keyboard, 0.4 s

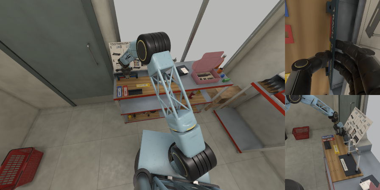R -172 756 806, -6 93 36, -15 -37 92, 0, tips 0 -12 175, 30 10 178, 0 10 177, -30 10 177. Base. Camera 843, 0 82 57, 100 0 0

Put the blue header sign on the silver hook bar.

> d6 r34 s2 k1 e1
